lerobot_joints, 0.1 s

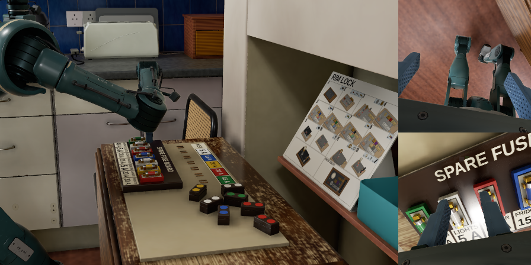R joints 53 38 -53 95 62 -102 94, 484 -215 827, 1 0 -100, -76 -65 -1, 39. L joints 121 50 -89 126 -59 98 -102, 311 167 1076, 0 0 -100, 0 -100 0, 110. Torso joints 345. Base. Camera -701 -1288 1294, 77 57 -27, 60 -80 1
{"right_j1.pos": 53.2, "right_j2.pos": 38.5, "right_j3.pos": -53.4, "right_j4.pos": 95.3, "right_j5.pos": 62.3, "right_j6.pos": -102.4, "right_j7.pos": 93.7, "right_grip.pos": 35, "left_j1.pos": 121.1, "left_j2.pos": 50.0, "left_j3.pos": -88.9, "left_j4.pos": 125.7, "left_j5.pos": -58.9, "left_j6.pos": 97.9, "left_j7.pos": -101.7, "left_grip.pos": 100, "t1.pos": 345.2, "forward.pos": 0.0, "left.pos": 0.0, "turn_left.pos": 0.0}

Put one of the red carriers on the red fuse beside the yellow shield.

{"right_j1.pos": 49.1, "right_j2.pos": 47.2, "right_j3.pos": -49.8, "right_j4.pos": 100.1, "right_j5.pos": 64.9, "right_j6.pos": -101.2, "right_j7.pos": 95.5, "right_grip.pos": 35, "left_j1.pos": 121.1, "left_j2.pos": 49.9, "left_j3.pos": -88.9, "left_j4.pos": 125.7, "left_j5.pos": -58.9, "left_j6.pos": 98.0, "left_j7.pos": -101.6, "left_grip.pos": 100, "t1.pos": 345.2, "forward.pos": 0.1, "left.pos": 0.1, "turn_left.pos": 0.0}
